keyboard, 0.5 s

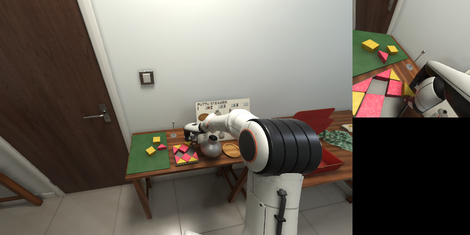R 93 666 615, -1 100 1, -54 -2 84, 8, tips 22 46 176, 22 88 178, 9 64 89, -15 60 80, -31 59 73. Camera 1522, 0 59 81, 100 0 0

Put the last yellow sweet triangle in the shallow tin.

> a1 f15 w1 x8 thumb -1 -3 1 index 0 2 1
